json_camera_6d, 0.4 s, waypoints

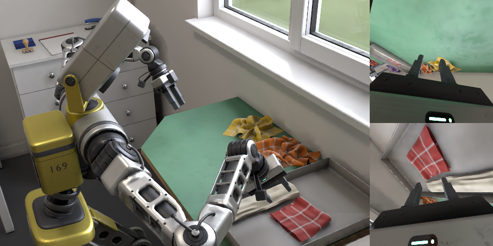R 254 190 1194, 55 57 62, -81 55 21, 50. L -23 -70 1608, 51 85 11, 39 -35 85, 40. Base. Camera 875, -5 -86 -50
{"right": {"position": [0.254, 0.190, 1.194], "rotation": [0.221, 0.610, -0.761, -0.808, 0.551, 0.207], "gripper": 0.050}, "left": {"position": [-0.023, -0.070, 1.608], "rotation": [-0.764, 0.393, 0.512, 0.390, -0.351, 0.851], "gripper": 0.040}, "base": [0.000, 0.000, 0.000]}

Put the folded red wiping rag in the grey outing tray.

{"right": {"position": [0.261, 0.192, 1.193], "rotation": [0.423, 0.475, -0.772, -0.742, 0.670, 0.006], "gripper": 0.053}, "left": {"position": [-0.023, -0.070, 1.608], "rotation": [-0.764, 0.393, 0.512, 0.390, -0.351, 0.851], "gripper": 0.040}, "base": [0.000, 0.000, 0.000]}
